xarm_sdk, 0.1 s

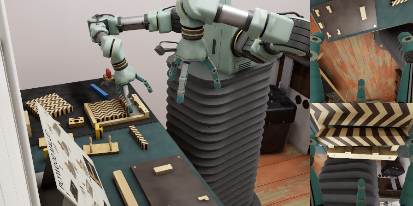R 344 -152 66, -31 14 -94, -69 -71 12, 142, tips 0 -87 143, 77 45 143, -62 36 149. L 451 296 322, 0 0 -100, 0 -100 0, 142, tips 0 82 147, 71 -41 147, -71 -41 147. Base. Camera 1146 1043 812, -53 -70 -47, -80 60 0
right.set_servo_cartesian([343.6, -152.3, 66.4, 172.7, 18.6, -46.3])
right.set_gripper_position(850)
right.move_thumb(0.0, -87.0, 143.4)
right.move_index(76.9, 44.9, 142.7)
right.move_middle(-61.7, 35.6, 149.3)
left.set_servo_cartesian([451.3, 296.1, 322.2, 180.0, 0.1, 0.1])
left.set_gripper_position(850)
left.move_thumb(0.0, 82.0, 146.6)
left.move_index(71.1, -41.0, 146.5)
left.move_middle(-71.1, -41.0, 146.5)
base.move(0.0, 0.0, 0.0)

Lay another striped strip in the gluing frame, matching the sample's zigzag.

right.set_servo_cartesian([343.9, -152.3, 63.8, 172.6, 18.5, -46.3])
right.set_gripper_position(800)
right.move_thumb(-2.0, -77.3, 147.4)
right.move_index(68.3, 33.0, 147.9)
right.move_middle(-61.4, 35.4, 149.4)
left.set_servo_cartesian([451.4, 296.5, 322.0, 180.0, 0.1, 0.1])
base.move(0.0, -0.1, 0.0)
